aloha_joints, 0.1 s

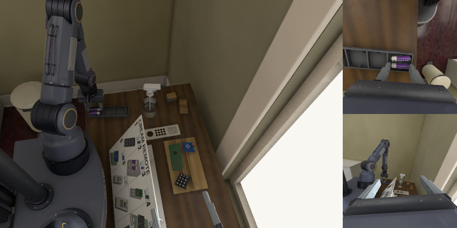R joints 61 14 44 99 50 96 54, 377 -191 486, -5 99 -10, 97 7 22, 110. L joints 60 31 -13 131 -10 0 21, 149 443 29, 0 0 -100, -99 14 0, 51. Torso joints 573. Base. Camera 284 -318 1069, 18 53 -83, 97 -22 7
[1.050, 0.544, -0.225, 2.281, -0.170, -0.004, 0.374, 0.46, 1.056, 0.245, 0.769, 1.727, 0.871, 1.681, 0.937, 1.00, 0.573, 0.000, 0.000, 0.000]

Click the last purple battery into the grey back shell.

[1.048, 0.545, -0.226, 2.280, -0.170, -0.005, 0.375, 0.58, 1.056, 0.245, 0.769, 1.727, 0.871, 1.681, 0.937, 1.00, 0.573, 0.000, 0.000, 0.000]
